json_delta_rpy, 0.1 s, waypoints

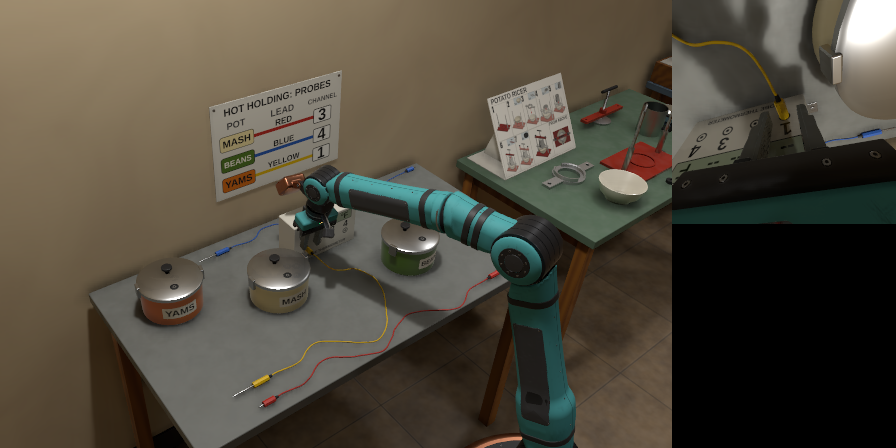R 805 210 88, 23 2 -97, -1 100 2, 33. Base. Camera -412 1016 1234, 65 -48 -59, -56 -82 4

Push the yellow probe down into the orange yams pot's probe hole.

{"arm": {"position": {"x": -24.8, "y": 18.5, "z": 50.7}, "rotation": {"roll": 2.5, "pitch": 3.4, "yaw": -9.4}}, "base": {"forward": 0.4, "left": -0.2, "turn_left": 0.0}}
